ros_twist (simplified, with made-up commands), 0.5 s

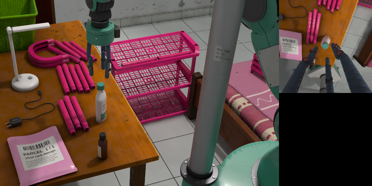R 463 736 238, 0 1 -100, 98 20 0, 55. Camera -724 90 1131, 75 30 -59, 40 -91 4

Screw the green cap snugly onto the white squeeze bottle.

twist: {linear: {x: 0.001, y: -0.001, z: 0.090}, angular: {x: -0.01, y: 0.00, z: 0.00}}
gripper: {position: 0.055}
